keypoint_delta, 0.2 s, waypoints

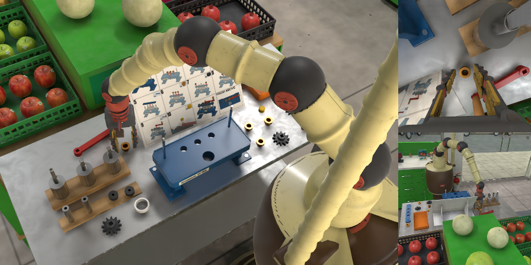R -218 1198 844, 0 100 0, -99 0 -16, 48. Base. Camera 1233, 3 80 60, 100 -3 0

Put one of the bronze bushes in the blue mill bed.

R500500500461499493540499507 B500500500
